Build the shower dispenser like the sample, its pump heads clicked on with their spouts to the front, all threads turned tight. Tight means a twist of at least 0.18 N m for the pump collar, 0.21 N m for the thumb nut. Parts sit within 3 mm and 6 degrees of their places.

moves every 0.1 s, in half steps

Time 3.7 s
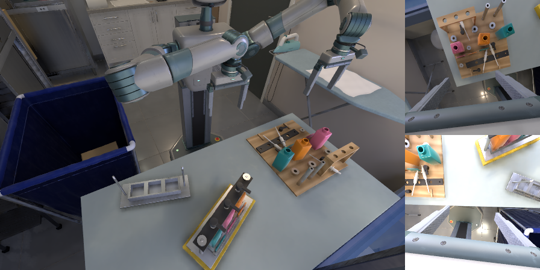C548 R524626394500600500406500466128e447572362 L632620422500600500406500466128e650541505

R497498501 L497498501
hold
L499498502
L501496504
L506494508498498499500
L509494511498496499500
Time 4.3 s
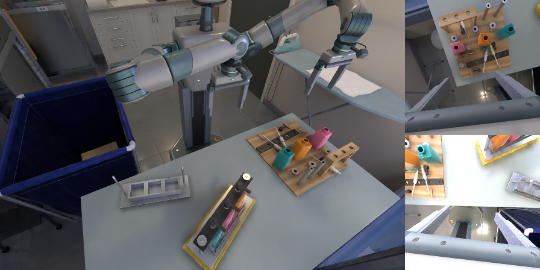C548 R524626394500600500406500466128e447572362 L633620422500600500406500465128e650541505

L512492514497496501500e501502517
L515492518497496501500e501502521
L519490519496494501500e502504526
L522490522496494501500e505508531
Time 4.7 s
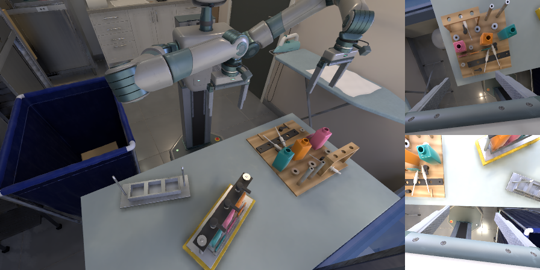C548 R524626394500600500406500466128e447572362 L636619425499600498407498463128e651542509

L525492525496492501500e505510535
L529492528495492503500e505512537
L529492533495492503500e505514542
L531492533494492504500e506518546
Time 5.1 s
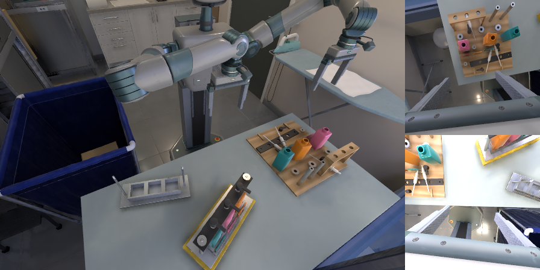C548 R524626394500600500406500466128e447572362 L640618428498600495409496459128e652544516

L531494535494492504500e506522546
L530498537494490504500e507526549
L529500539494490506500e508530551
L529502539494492506500e508534551
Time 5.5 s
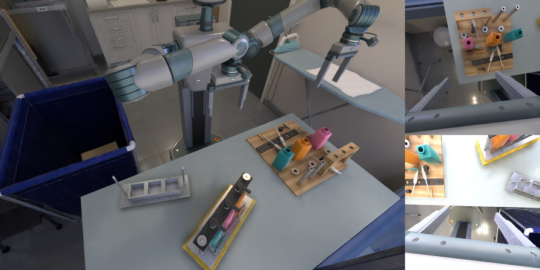C548 R524626394500600500406500466128e447572362 L646618435495599491411491454128e653548525

L527506538493492508500e510540552
L525508538493494508500e510544552
L524512537491494510500e511550550
L520516534491494510500e511554550
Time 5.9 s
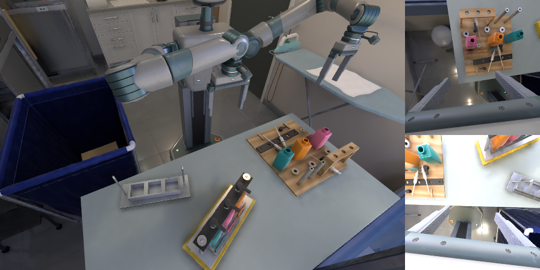C548 R524626394500600500406500466128e447572362 L650619440491599487413485452128e655555534

L515520530492496512500e511554544
L512522527492496512500e513560538
L507526523491498514500e514566534
L503528518491500514500e516570528
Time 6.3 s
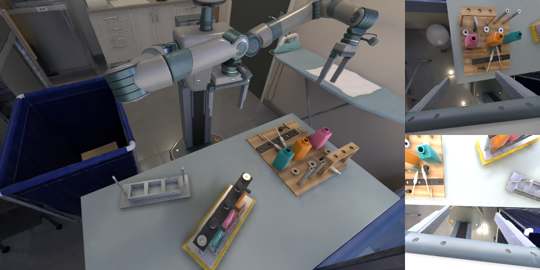C548 R524626394500600500406500466128e447572362 L653623444484597481416477451128e656565541

L498532512491502514500e516572522
L494532506491504514500e517572514
L489534501491506514500e518578508
L484534492489510513500e520580498
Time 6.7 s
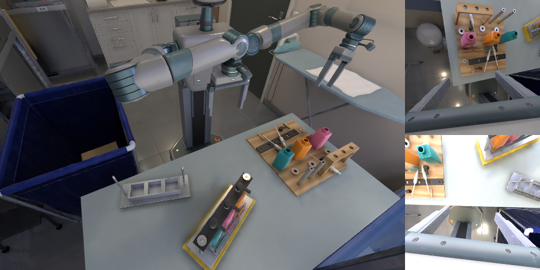C548 R524626394500600500406500466128e447572362 L652629445475594476418466455128e659577545

L477534486489512513500e521580488
L473532481491514514500e522578478
L468530475491514514500e523578470
L464526467492516512500e524578466
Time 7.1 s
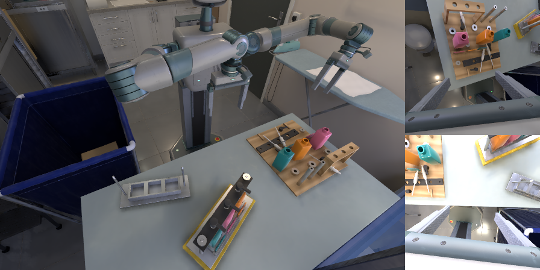C548 R524626394500600500406500466128e447572362 L649634442467591474418459462128e662588543

L460522462491518510500e524572453
L455518458491522508500
L452516455491524508500
Re503504499 L450512452492524506500e519552435
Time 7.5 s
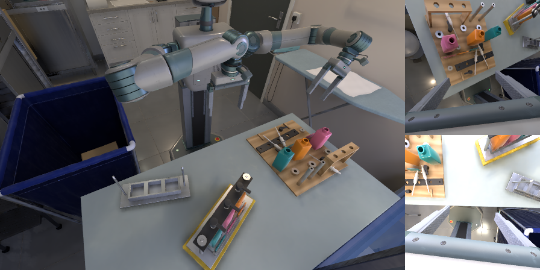C548 R524626394500600500406500466128e447572362 L643637436459587473416453473128e665599536

L449508450492524504500e520544433
L447504449493524502500e518532426
L445502448494526500500e517524421
L449500450496526499500e515516423
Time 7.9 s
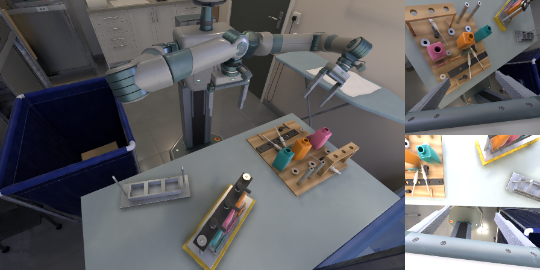C548 R524626394500600500406500466128e447572361 L634639427454585476414450487128e668605526

L454498453497524495500e512506418
L458496455500522494500e510498417
L464496457501520490500e509490423
L469496460502518488500e506484424
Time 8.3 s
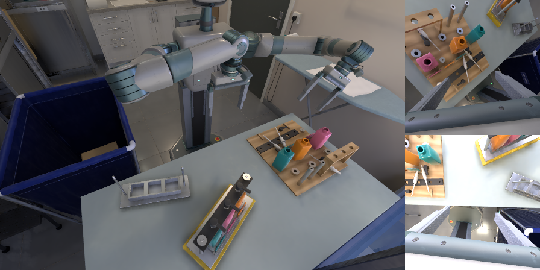C548 R524626394500600500406500466128e447572361 L628639420454587482412453498128e669605514

L475496462502516486500e505480428
Re503504499 L480496466505514485500e502474431
L485496468506514483500e498468434
L488494471506512481500e497464438
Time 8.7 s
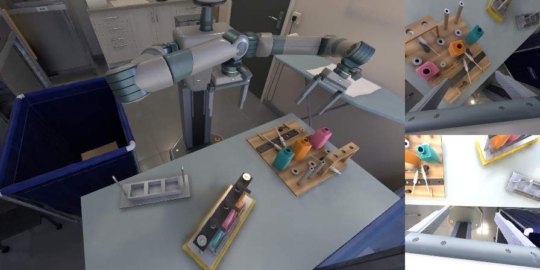C548 R524626394500600500406500466128e447572361 L625639414460591488408461505128e669601503

L492492474505510478500e495460439
L495490475505508478500e494456448
L501488477505508478500e492452449
L504486480505506478500e490452453
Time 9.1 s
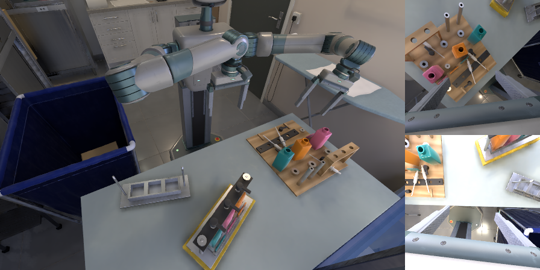C548 R524626394500600500406500466128e447573361 L625637410471595493405471508128e669595495

L506486483505506478500e490454459
L507484485505504478500e488454458
L508482488504504480500e488454465
L510480489504504480500e488456467
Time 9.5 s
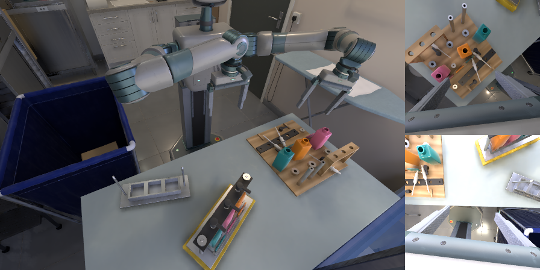C548 R524626394500600500406500466128e447572361 L627635407481598496402482510128e667587489

L511480491504504480500e488456473
L511480491504502482500e488462473
L511482493503502484500e488460479
L513482494502500486500e489466482
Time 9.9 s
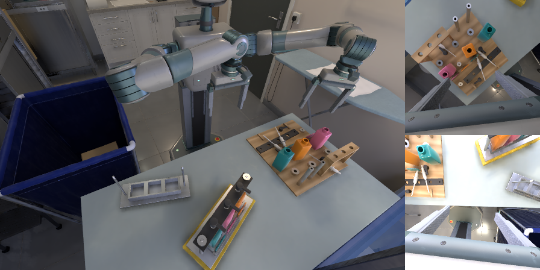C548 R524626394500600500406500466128e447573361 L629633406490600498401491511128e665581485

L510482495502500486500e489468482
L509484497502500488500e490474484
L507486498502500488500e492478487
L506488500e491478489
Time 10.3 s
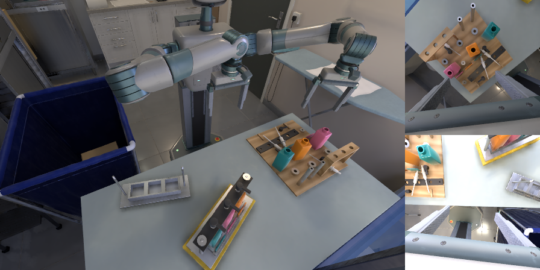C548 R524626394500600500406500466128e447572361 L631631405496600499401496511128e664576484

L504488499501500492500
hold
hold
L499496502501500498500
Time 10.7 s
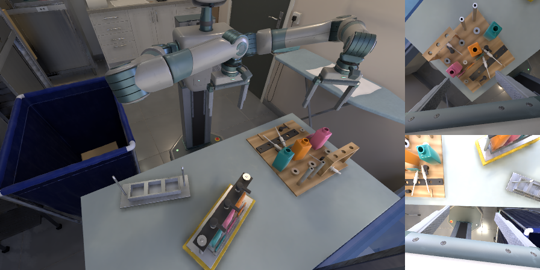C548 R524626394500600500406500466128e447573361 L632630405500600500401500511128e663574483

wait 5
L495496503
hold
hold
L495496503
hold
hold
hold
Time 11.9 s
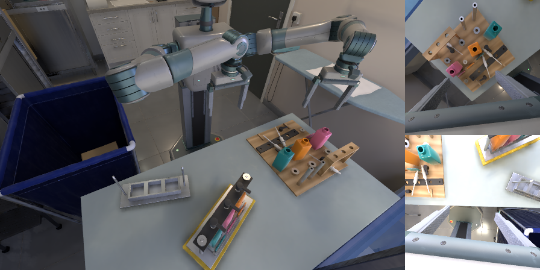C548 R524626394500600500406500466128e447573361 L631629405500600500401500511128e663573483

B501498495
B502494482
B503489464
B505484448
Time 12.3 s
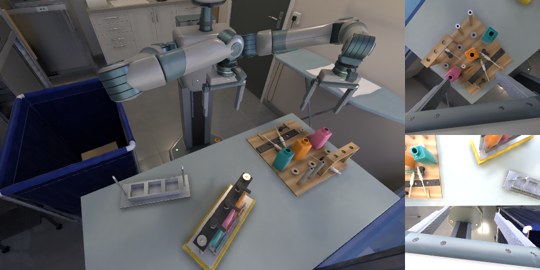C548 R520626393499600500405499469128e438573363 L627630400499600500401500515128e660573473

B506480438
B506478435
B506478436
B505481443
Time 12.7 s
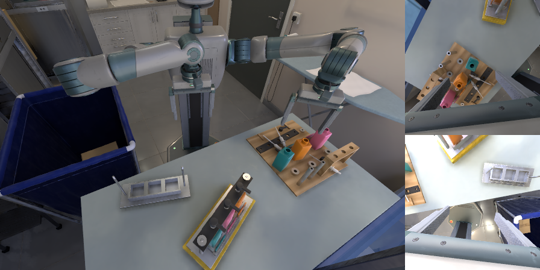C548 R487627384500600500401500489128e405573372 L594629369500600500406500535128e644573438

B504486456
B503492473
B502497487
B503498486
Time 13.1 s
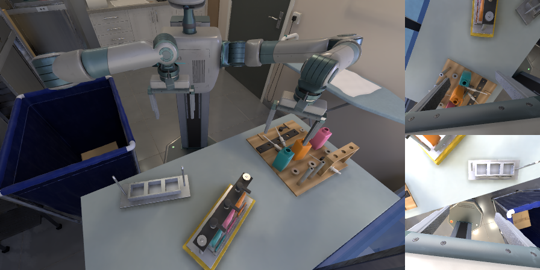C548 R473626384500600500400500498128e390572378 L578629359501600500410500543128e634573422

B508495472
B513491455
B517487443
B519485435
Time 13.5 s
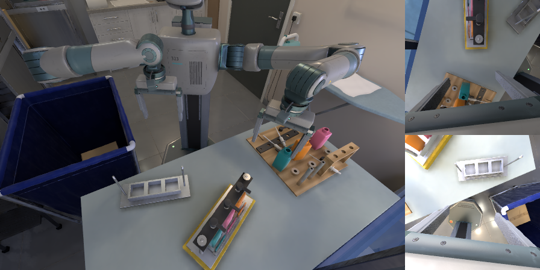C548 R458626381500600500401499510128e373573386 L559629344500600500416500554128e621573400

B519485434
B517487438
B514489448
B510493462
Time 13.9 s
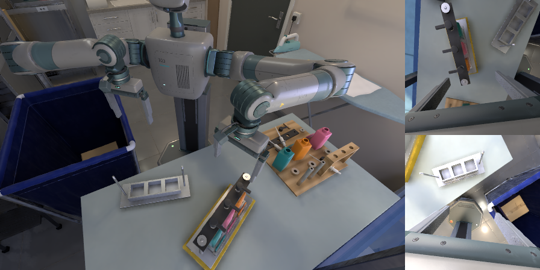C548 R433626380500600500404500527128e350572401 L526629327500600500426500567128e596573370

B505496480
hold
hold
hold
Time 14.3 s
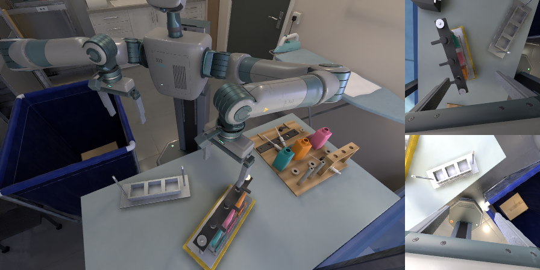C548 R426626382500600500405500532128e346572404 L517629324500600500429500571128e591573365

hold
hold
hold
hold
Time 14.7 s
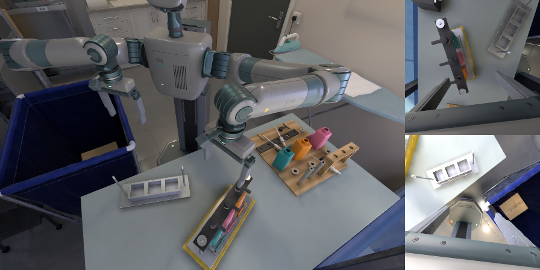C548 R426626382500600500405500532128e346573404 L517629324500600500429500571128e590573365

hold
hold
B500500502
B501500504
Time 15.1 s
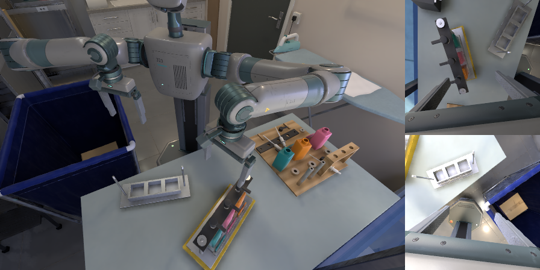C548 R427626382500600500405500531128e346573404 L517629324500600500429500570128e591573365

B501500505
hold
hold
hold
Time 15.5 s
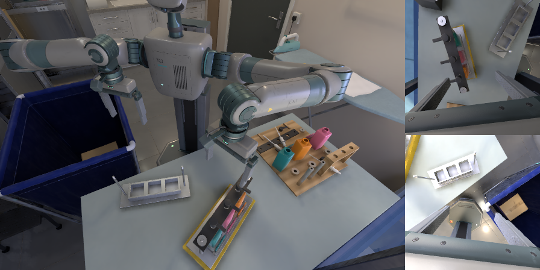C548 R428626381500600500405500531128e347573403 L519629324500600500428500570128e592573366

hold
R499494502 L499492502
R499482502e501488498 L499482502e497484497
R499468502e501472498 L499468502e497470497
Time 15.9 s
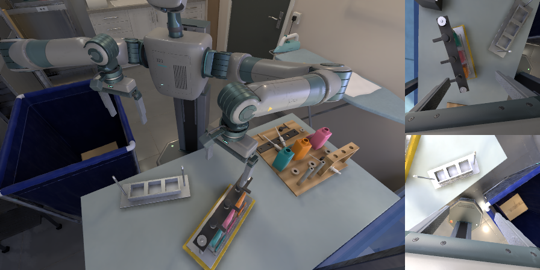C548 R427626381500600500405500531128e347572403 L519629324500600500428500570128e592573366

R499452504e500456500 L499452504e495454496
R499440504e500448500 L498438506e495446496
R499432504e500442500 L499432504e495442496
R497432503e500440500 L497430503e495440496
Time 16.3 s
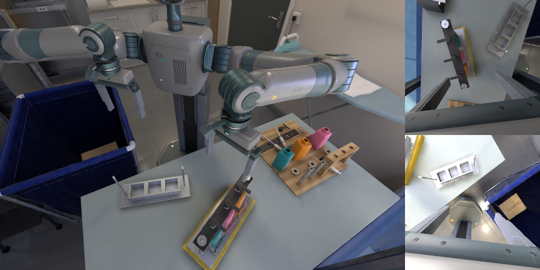C548 R428617381500600500405500531128e347564403 L519620324500600500428500570128e592565366

R499436504e500442500 L497436501e495440496
R499440504e500446500 L497438503e495442496
R499444502e501450498 L499442504e495446496
R499446502e501450498 L499446504e497448497
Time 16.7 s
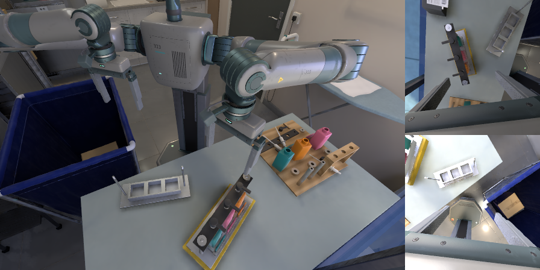C548 R428607381500600500405500531128e347554403 L519610324500600500428500570128e591556366

R497446503e501450498 L499446504e497446497
R497444503e498448499 L499444504e497444497
R497440503e498446499 L499440504e495442496
R499442504e501446498 L499440504e495444496
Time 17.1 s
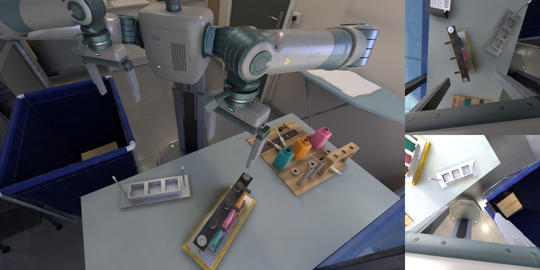C548 R427599381500600500405500531128e347546403 L519602324500600500428500570128e591547366

R499442504e501448498 L499440504e495444496
R499444504e501448498 L499442502e495446496
R499446504e501448498 L499444502e495446496
R499448504e499450497 L497446503e495446496
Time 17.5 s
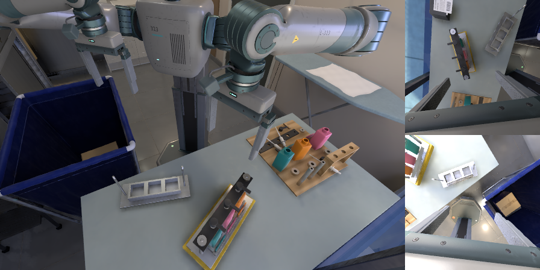C548 R427590381500600500405500531128e347537403 L519593324500600500428500570128e591538366

R499454504e499454497 L497454503e497448495
R499466504e499466497 L499466504e497460495
L499480504
hold
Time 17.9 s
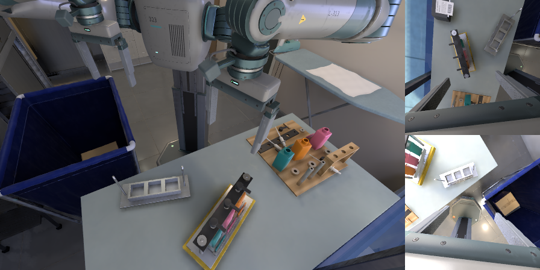C548 R427584381500600500405500531128e347530403 L519587324500600500428500570128e592531366

hold
hold
L519508513500502500460
L541522522500502500460
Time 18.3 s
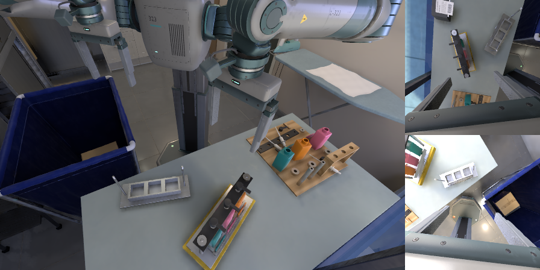C548 R427584381500600500405500531128e347530403 L520588324500600500429500570104e592531366

L572540536500504500460
L596554546500506500460
L610562555500508500460
R499498502 L616566557500508500476
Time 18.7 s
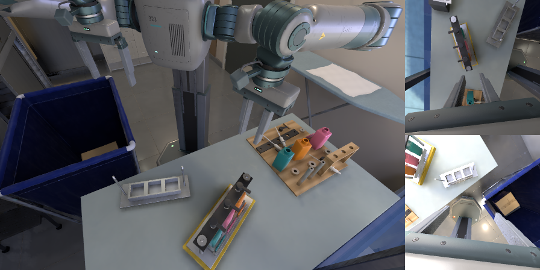C548 R428584381500600500405500531128e347530403 L535597331500600500431500572027e604539375

L615568561500508500500
L614570563500508500500
L614570565501508498500
L612570568501508498500
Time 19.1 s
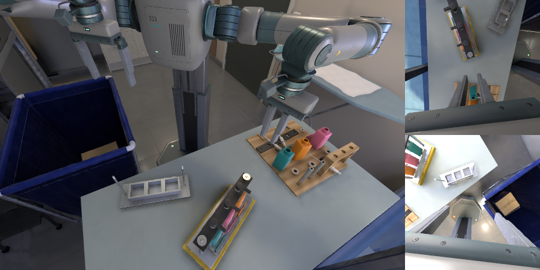C548 R427584381500600500405500531128e347530403 L551607339499600500434500575026e618551391

L612570570501508498500
L609568572500510500500
L608570574500510500500e545566626
L608570574500508500500e538566628
